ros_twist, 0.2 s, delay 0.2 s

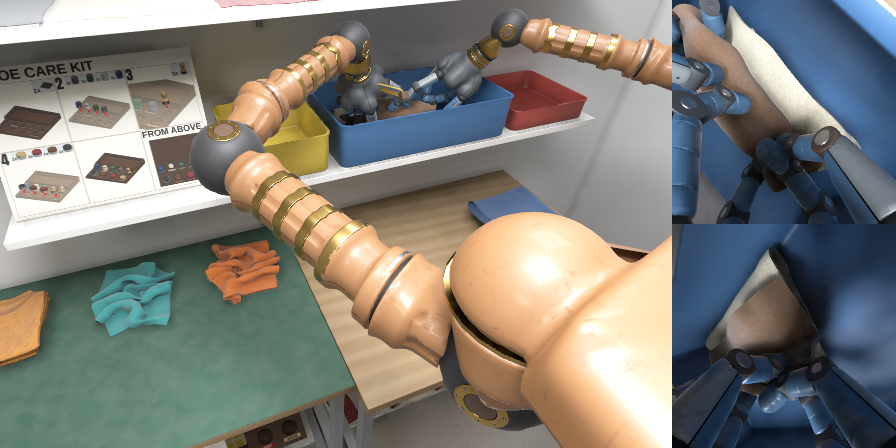R 883 -114 416, 42 44 -79, -88 0 -47, 10, tips 0 -4 174, -21 0 141, -2 25 181, -62 0 179. L 882 49 416, 44 -38 -82, -88 0 -47, 10, tips 0 0 172, 62 1 179, 1 -29 180, 21 0 142. Base. Camera -95 491 920, 73 -26 -64, -33 -94 1

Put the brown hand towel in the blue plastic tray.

right_twist: {linear: {x: -0.002, y: 0.001, z: 0.002}, angular: {x: 0.00, y: 0.00, z: 0.00}}
right_gripper: {position: 0.000}
right_thumb: {thumb_x: 0.000, thumb_y: 0.000, thumb_z: 0.000}
right_index: {index_x: 0.000, index_y: 0.000, index_z: 0.000}
right_middle: {middle_x: 0.000, middle_y: 0.000, middle_z: 0.000}
right_ring: {ring_x: 0.000, ring_y: 0.000, ring_z: 0.000}
left_twist: {linear: {x: 0.001, y: 0.002, z: -0.001}, angular: {x: 0.00, y: 0.00, z: 0.00}}
left_gripper: {position: 0.000}
left_thumb: {thumb_x: 0.000, thumb_y: 0.000, thumb_z: 0.000}
left_index: {index_x: 0.000, index_y: 0.000, index_z: 0.000}
left_middle: {middle_x: 0.000, middle_y: 0.000, middle_z: 0.000}
left_ring: {ring_x: 0.000, ring_y: 0.000, ring_z: 0.000}
cmd_vel: {linear: {x: 0.000, y: 0.000}, angular: {z: 0.00}}
